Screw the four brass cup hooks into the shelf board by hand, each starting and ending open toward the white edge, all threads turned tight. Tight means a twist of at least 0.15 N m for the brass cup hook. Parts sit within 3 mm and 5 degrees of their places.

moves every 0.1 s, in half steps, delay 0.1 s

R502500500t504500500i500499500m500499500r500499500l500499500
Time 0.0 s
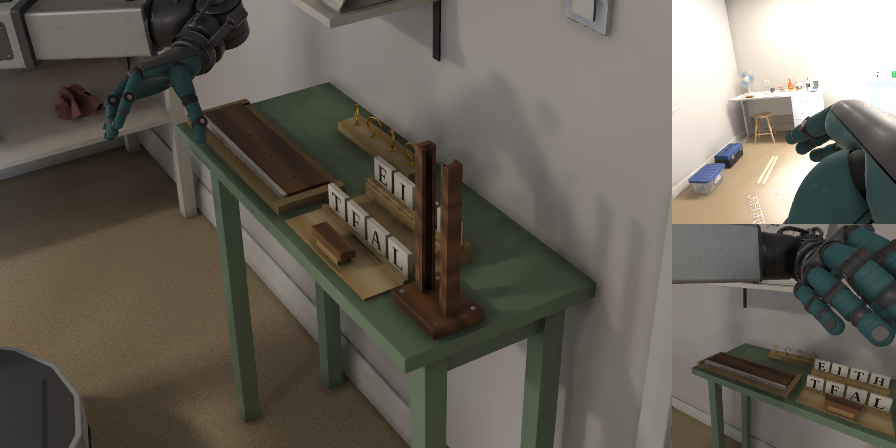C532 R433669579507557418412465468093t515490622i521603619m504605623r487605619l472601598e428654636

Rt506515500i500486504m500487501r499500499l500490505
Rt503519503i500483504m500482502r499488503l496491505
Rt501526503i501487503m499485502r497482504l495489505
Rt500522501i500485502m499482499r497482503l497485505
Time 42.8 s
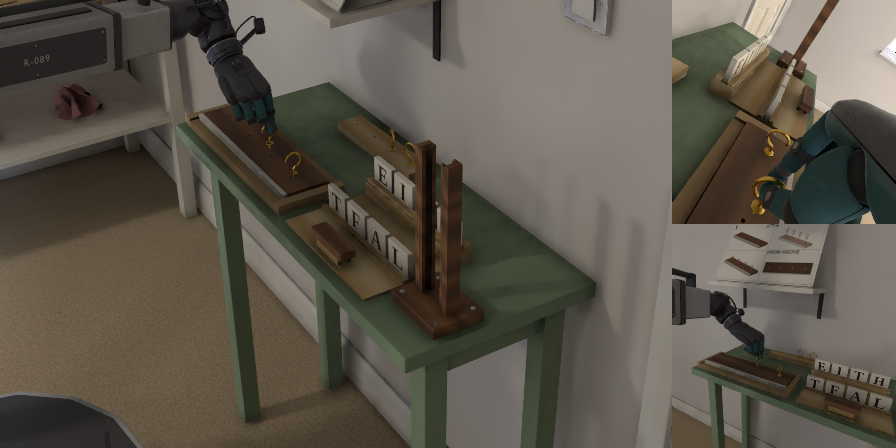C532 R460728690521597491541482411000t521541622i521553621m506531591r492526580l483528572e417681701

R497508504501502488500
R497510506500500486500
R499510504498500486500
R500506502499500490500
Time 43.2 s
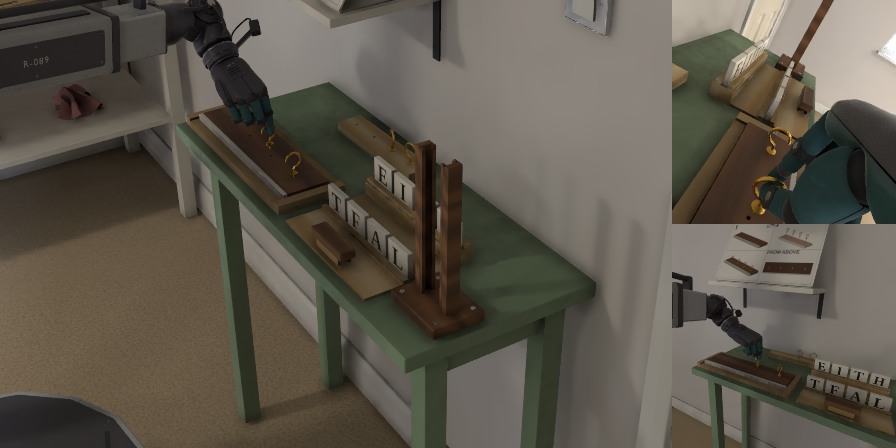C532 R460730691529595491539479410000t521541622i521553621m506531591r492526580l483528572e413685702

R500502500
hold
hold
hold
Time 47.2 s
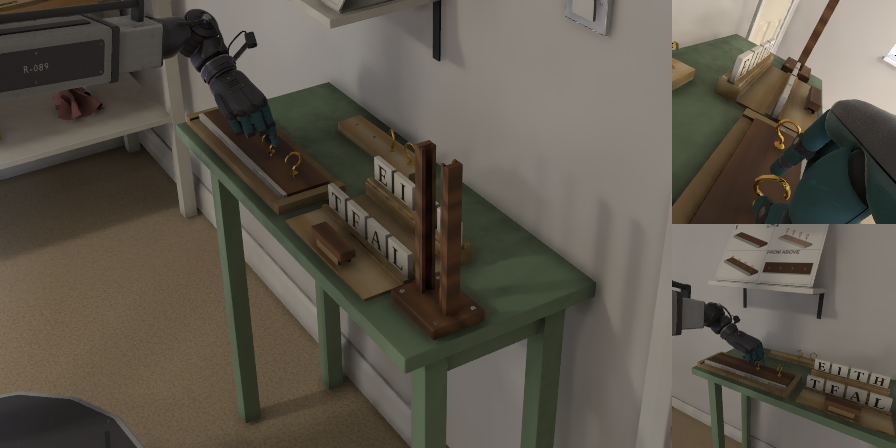C532 R460734690531595490542477412004t520529622i521565623m506531590r492526580l483528572e412688700

R498476502500498500500
R507460505498490500500
R519450510494480501500
R542446511488466501500
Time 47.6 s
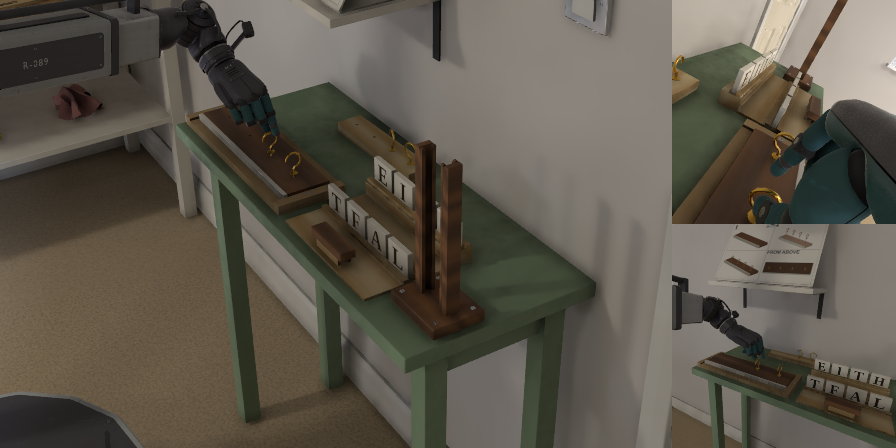C532 R461726692531594491549476416004t520529622i521565623m506531590r492526580l483528572e412682700

R566450512484452498500
R590466507481442494500
R607484501481436492500
R620500495481434492500
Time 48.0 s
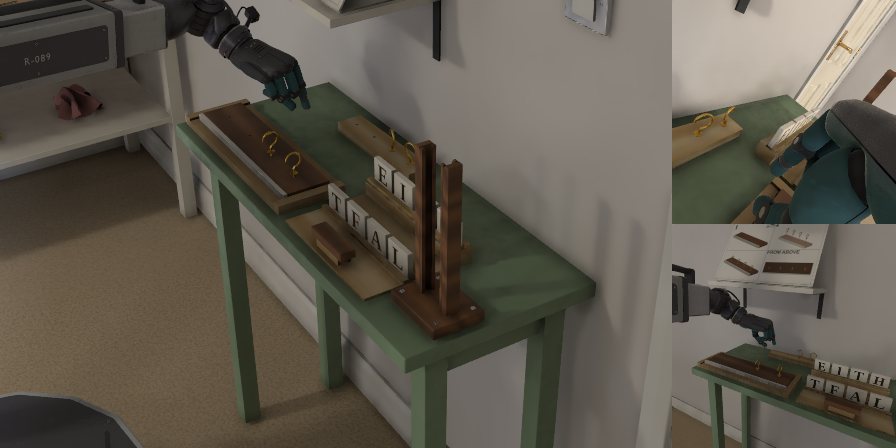C532 R479718694536593492577465446004t520529622i521565623m506531590r492526580l483528572e419679694

R624510491481438492500
R615514488485444494500
R599512488487454496500
R573506491492468497500
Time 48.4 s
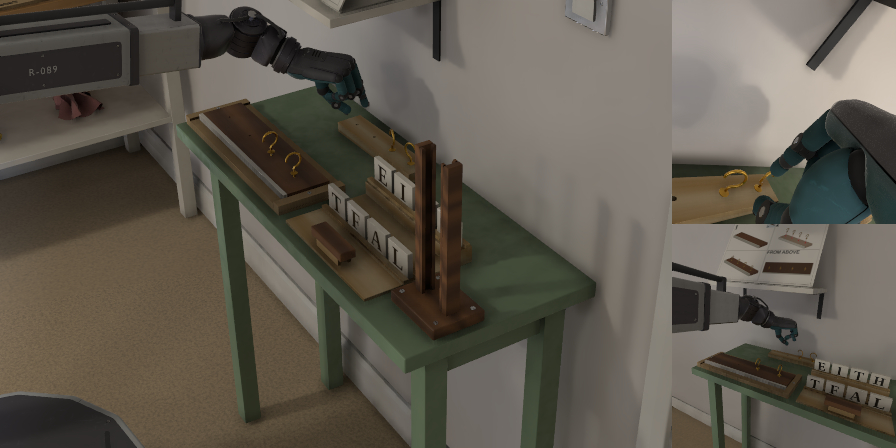C532 R504721692541591496590459486004t520529622i521565623m506531590r492526580l483528572e436683682

R550504494496480499500
R526502495498490498500
R508500497500496498500
R502500498
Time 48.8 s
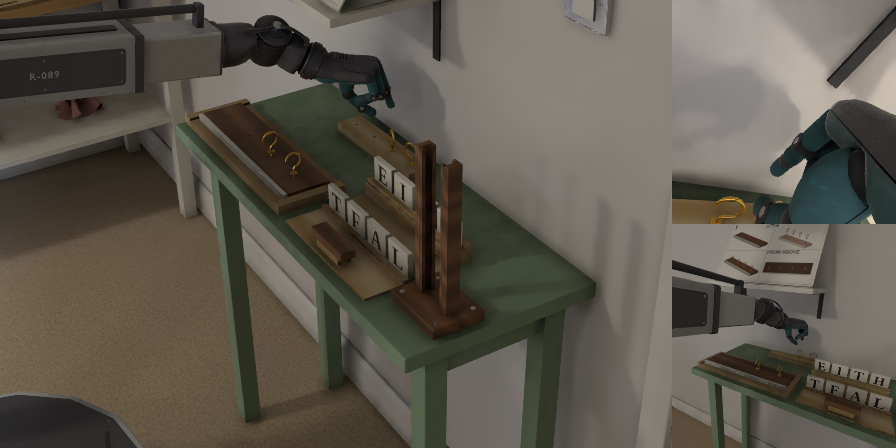C532 R510721692542591497590458496004t520529622i521565623m506531590r492526580l483528572e442683679

hold
hold
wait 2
R500502500
hold
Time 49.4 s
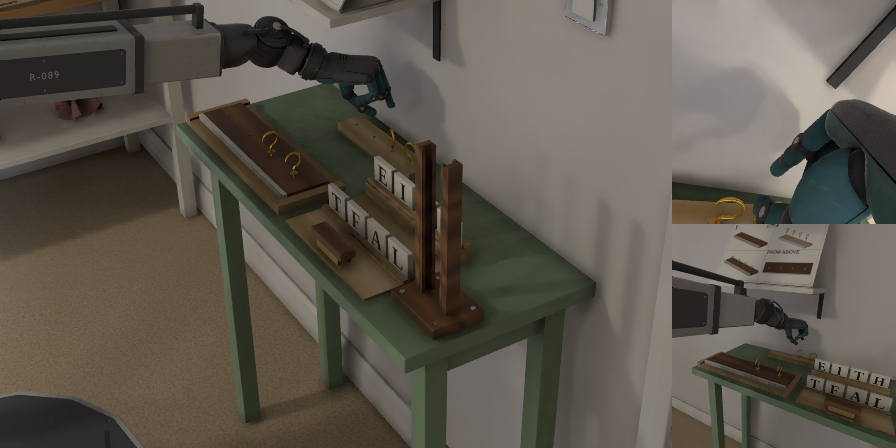C532 R510721692543590498590457495004t520529622i521565623m506531590r492526580l483528572e442684679

hold
hold
R504512498500498502500
R510526499500496502500
R518542498500492500500
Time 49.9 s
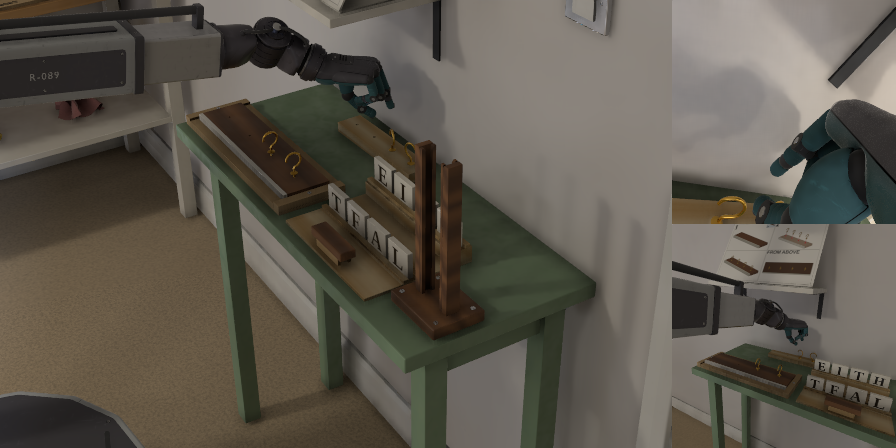C532 R511724692542591498591458497004t520529622i521565623m506531590r492526580l483528572e443686679

R522554499500490500500
R522554499
R520546498502496500500
R514532498
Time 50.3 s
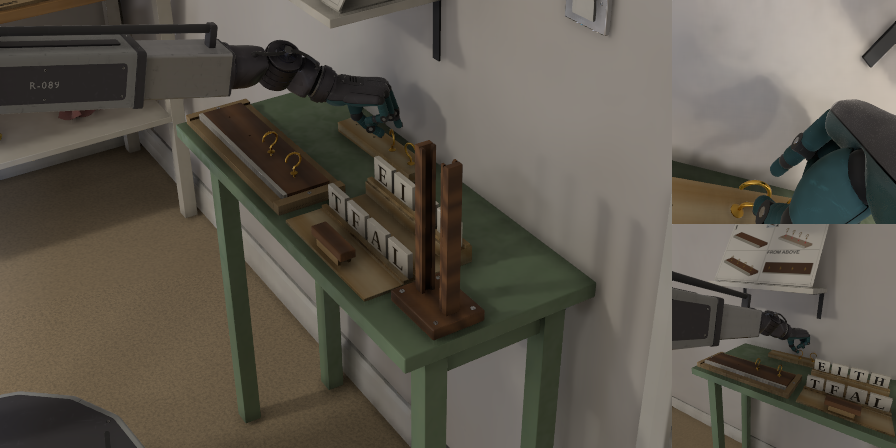C532 R515734692542591500591458501004t520529622i521565623m506531590r492526580l483528572e447695677

R508516499
R504506500
hold
hold
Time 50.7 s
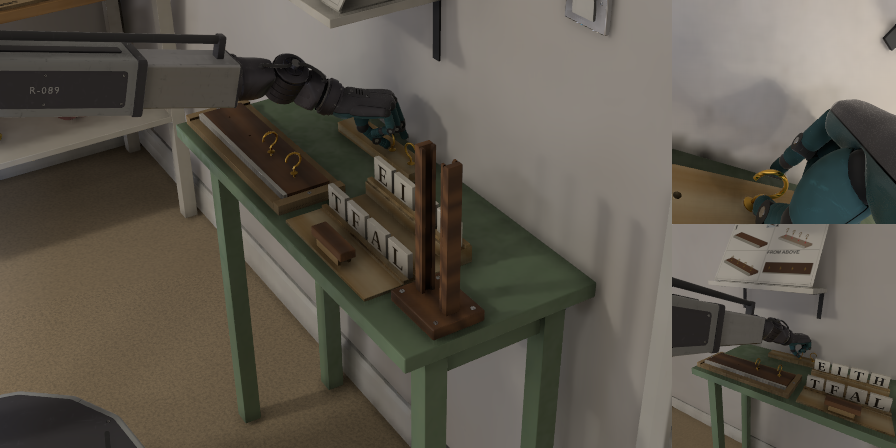C532 R516737692542591501591458501004t520529622i521565623m506531590r492526580l483528572e448697677

R498498500
R498496500
R498496500
hold
hold
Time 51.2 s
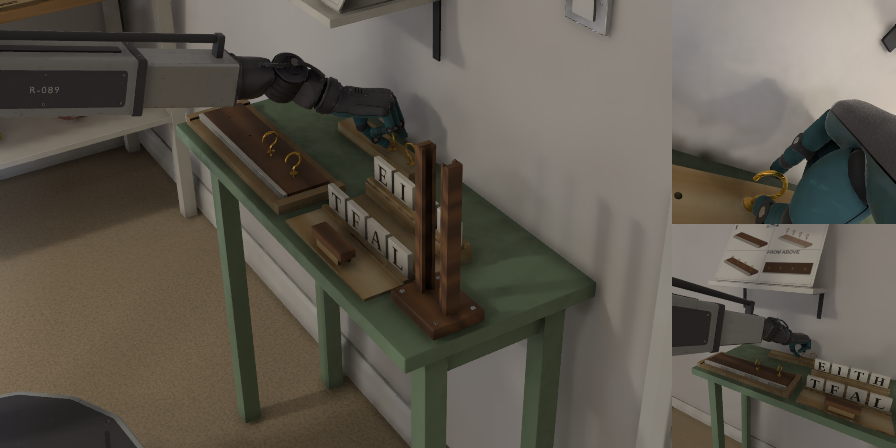C532 R516737692542591501591458501004t520529622i521565623m506531590r492526580l483528572e447697677

R502500498
hold
hold
Rt500514499i500487497
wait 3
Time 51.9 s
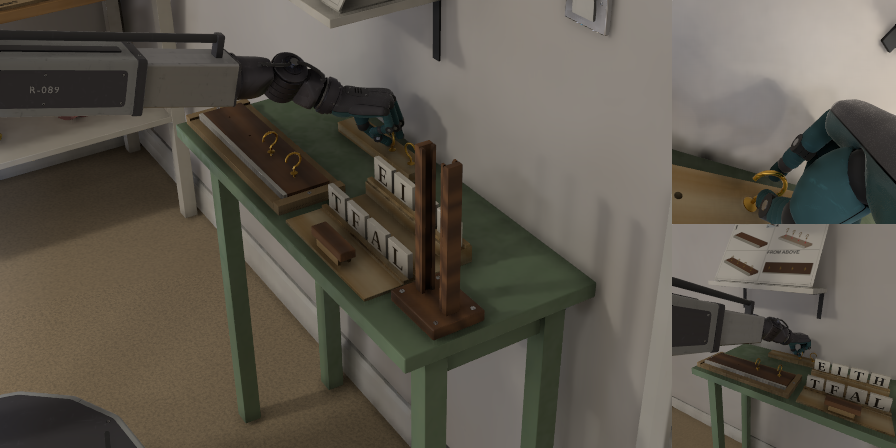C532 R516737692542591501591458501000t520540622i521554621m506531591r492526580l483528572e447697677

hold
hold
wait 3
R502500498
R503500496
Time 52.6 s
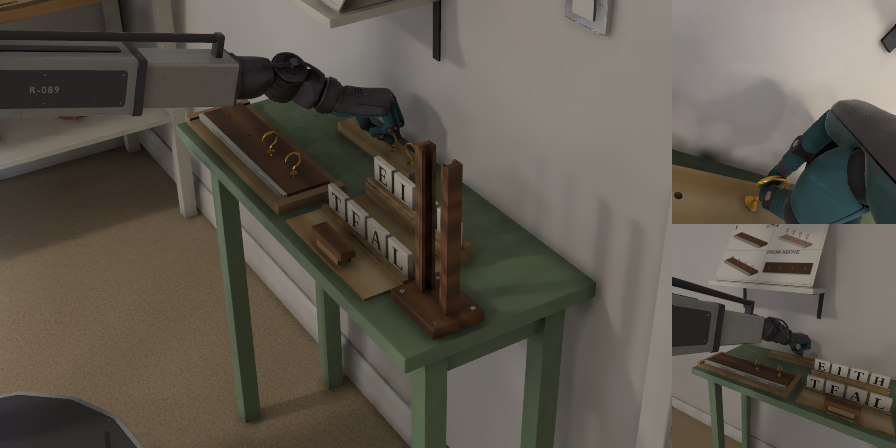C532 R516737692542591501591458501000t520541622i521554621m506531591r492526580l483528572e448697677

R505500495
R507500495
Rt500503499
Rt500504498
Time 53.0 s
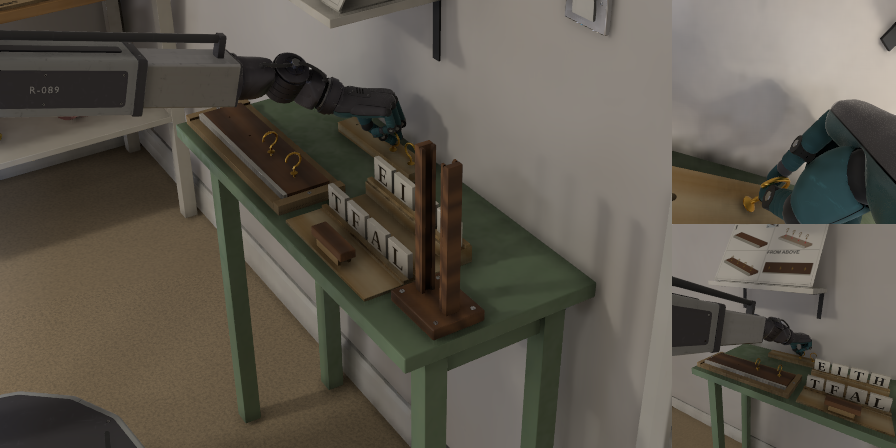C532 R517736691542591501591458502000t520541622i521554621m506531591r492526580l483528572e448697676

R502496498t500506497
R502490498
R502486498t500503499
R502484500t500502500
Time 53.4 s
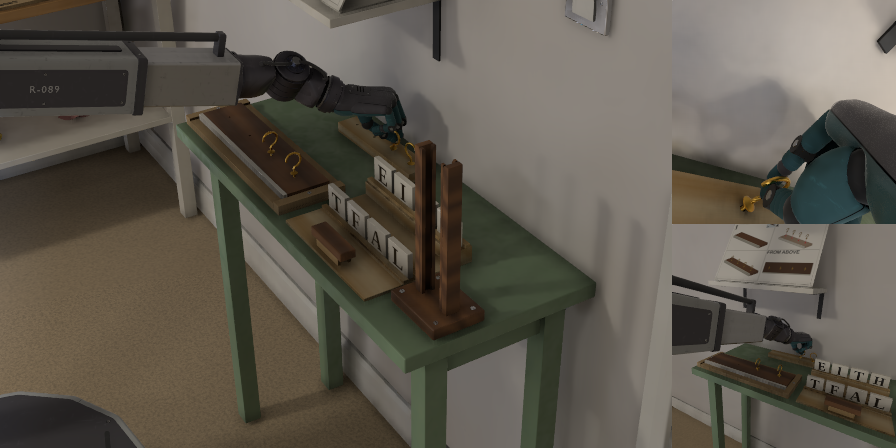C532 R517735691542591501591458501000t520542621i521554621m506531591r492526580l483528572e448695676

R500482500t500501500
R500484498
R502492498
R502498498
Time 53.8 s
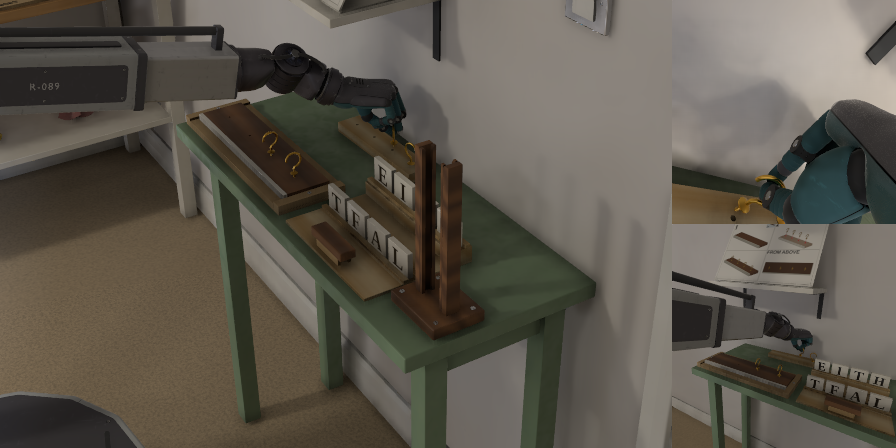C532 R517732691542591501591458501000t520541622i521554621m506531591r492526580l483528572e448693676

hold
hold
hold
hold
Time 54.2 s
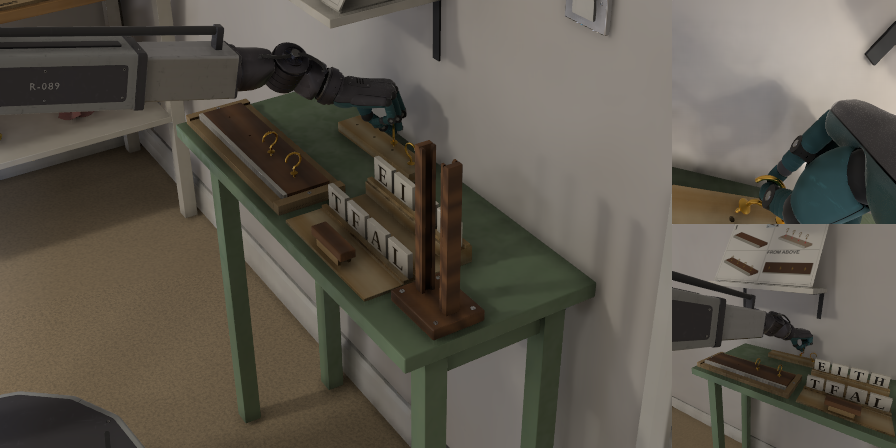C532 R517732691542591501591458501000t520541622i521554621m506531591r492526580l483528572e448692676

hold
hold
hold
hold
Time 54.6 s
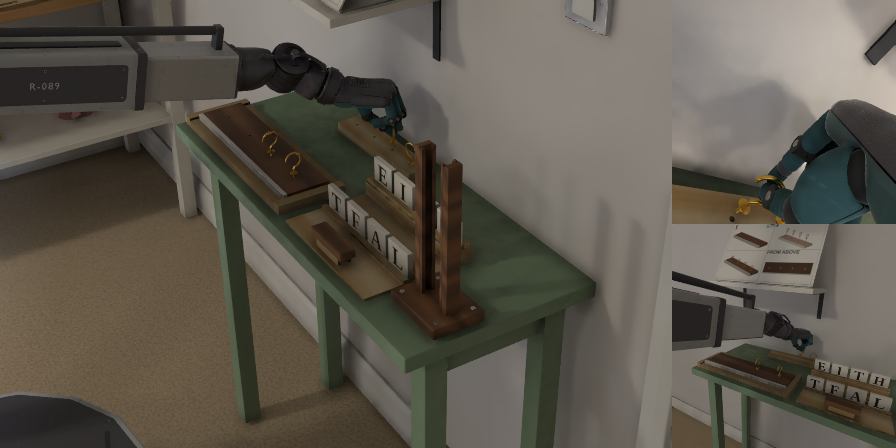C532 R517732691542591501591458501000t520541622i521554621m506531591r492526580l483528572e448693676

hold
hold
hold
hold
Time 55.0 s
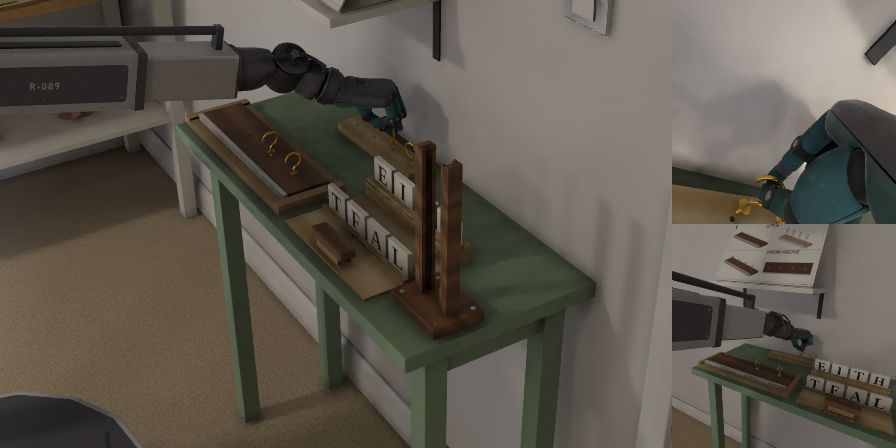C532 R517732691542591501591458501000t520541622i521554621m506531591r492526580l483528572e448693676

hold
R498498500
R494496499
R492496499
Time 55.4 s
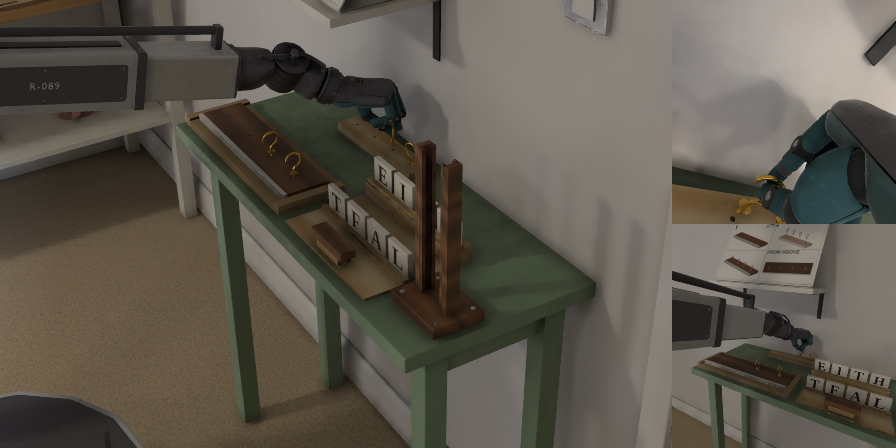C532 R516731691542591501591458501000t520541622i521554621m506531591r492526580l483528572e447692676

R492498499
hold
hold
R500500500
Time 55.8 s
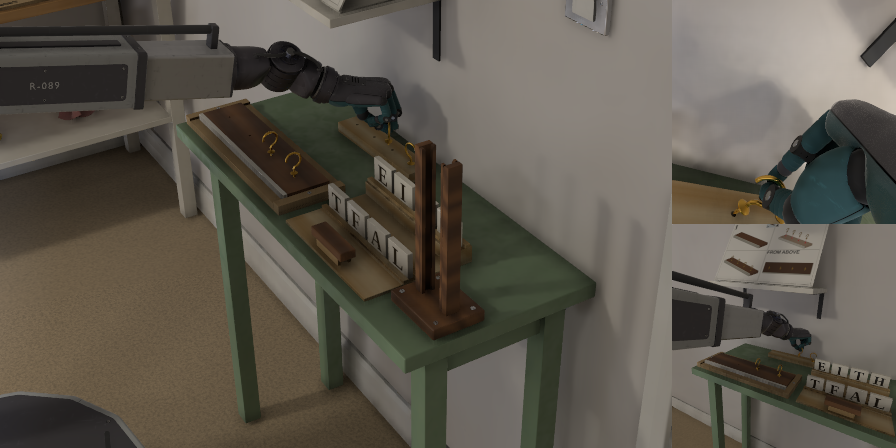C532 R515731691542591501591458501000t520541622i521554621m506531591r492526580l483528572e446692676

hold
hold
hold
hold
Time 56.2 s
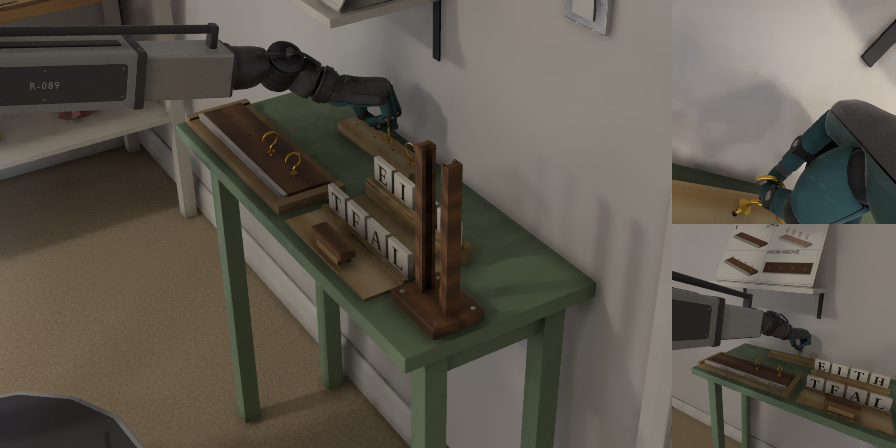C532 R514731691542591501591458501000t520541622i521554621m506531591r492526580l483528572e446692676

hold
hold
hold
hold
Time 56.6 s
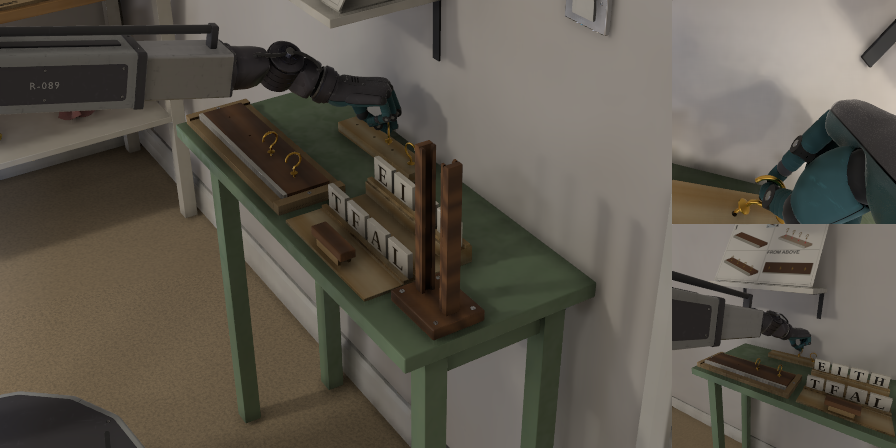C532 R514731691542591501591458501000t520541622i521554621m506531591r492526580l483528572e446692676

hold
R504500498
R505502495
R505506495
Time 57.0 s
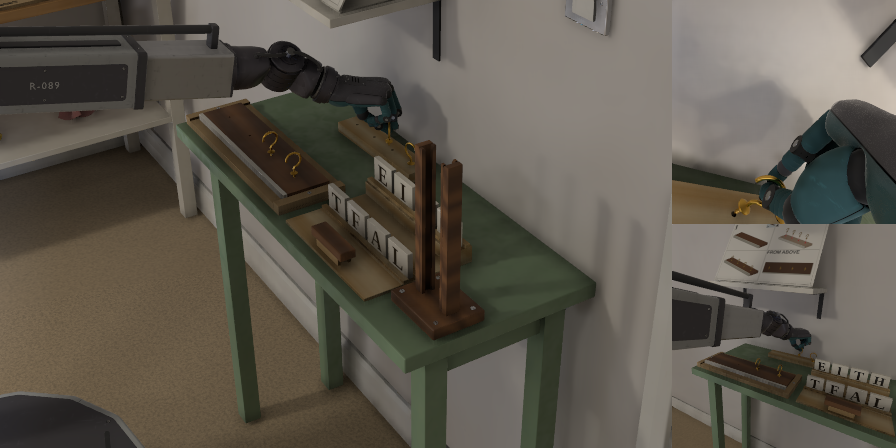C532 R515731691542591501591458501000t520541622i521554621m506531591r492526580l483528572e447692676

R505508495
R507508495
R508506497
R508506497
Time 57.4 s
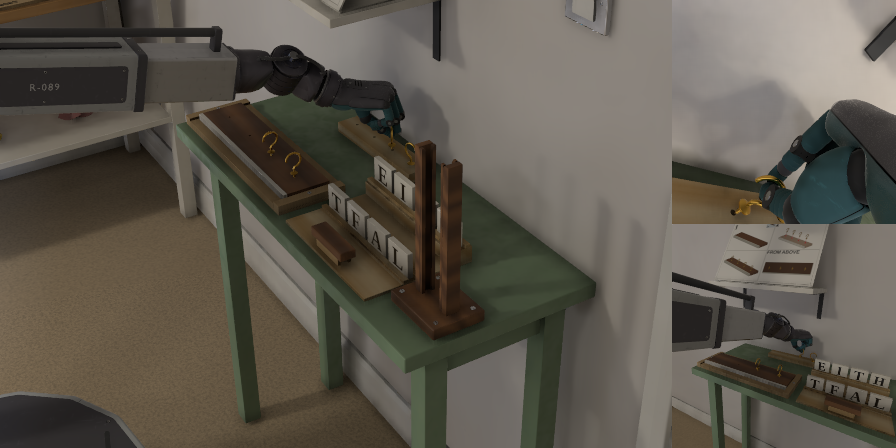C532 R516733690542591501591458501000t520541622i521554621m506531591r492526580l483528572e448693676

R506506497
R504506498
R502504498
R500502498
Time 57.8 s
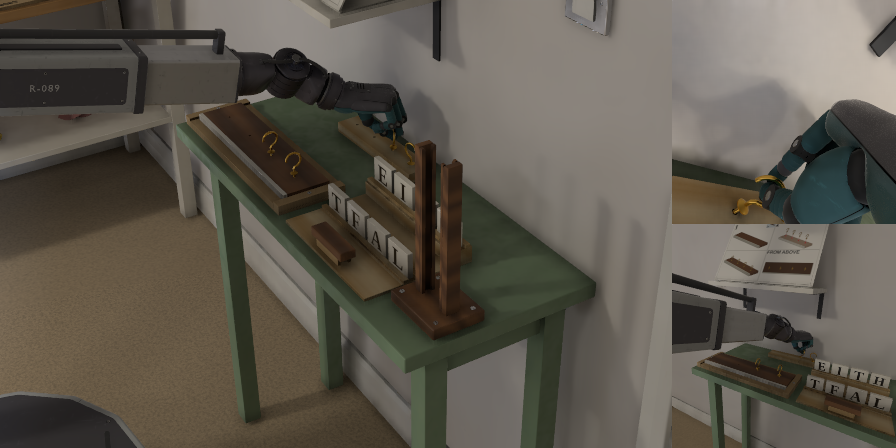C532 R517734690542591501591458501000t520541622i521554621m506531591r492526580l483528572e448694676

hold
hold
hold
R502500502
